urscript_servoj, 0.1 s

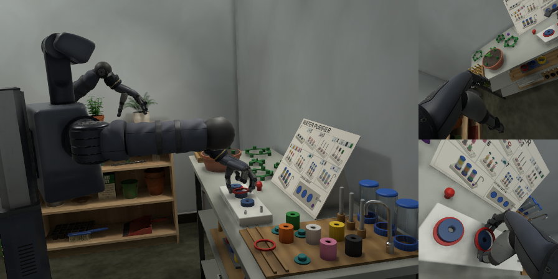R joints 91 28 -104 97 51 -94 108, 590 -164 59, 0 -12 -99, 80 -60 7, 53, tips 15 11 124, 24 78 125, 6 79 125, -10 43 56, -22 42 51. L joints 90 89 -51 121 96 -89 23, 404 378 313, 0 0 -100, -98 18 0, 96, tips 15 12 123, 21 -106 124, 4 -106 125, -13 -107 122, -28 -104 102. Torso joints 602. Base. Camera -161 -1179 502, 51 83 -20, 84 -53 -5
servoj([1.5821, 0.4918, -1.8158, 1.6916, 0.8911, -1.6367, 1.8798]) # right
rq_move(114) # right
set_thumb([0.015, 0.011, 0.124]) # right
set_index([0.024, 0.078, 0.125]) # right
set_middle([0.006, 0.079, 0.125]) # right
set_ring([-0.010, 0.043, 0.056]) # right
set_little([-0.022, 0.042, 0.051]) # right
servoj([1.5662, 1.5594, -0.8870, 2.1078, 1.6741, -1.5540, 0.4024]) # left
rq_move(0) # left
set_thumb([0.015, 0.012, 0.123]) # left
set_index([0.021, -0.106, 0.124]) # left
set_middle([0.004, -0.106, 0.125]) # left
set_ring([-0.013, -0.107, 0.122]) # left
set_little([-0.028, -0.104, 0.102]) # left
set_torso([0.602])
set_base([0.000, 0.000, 0.0000])

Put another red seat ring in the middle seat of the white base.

servoj([1.5778, 0.4875, -1.8225, 1.6908, 0.8808, -1.6429, 1.8828]) # right
rq_move(154) # right
set_thumb([0.016, 0.023, 0.123]) # right
set_index([0.023, 0.071, 0.124]) # right
set_middle([0.006, 0.073, 0.123]) # right
set_ring([-0.010, 0.042, 0.056]) # right
set_little([-0.021, 0.042, 0.051]) # right
servoj([1.5674, 1.5575, -0.8857, 2.1096, 1.6739, -1.5566, 0.4056]) # left
set_base([0.000, 0.000, 0.0005])
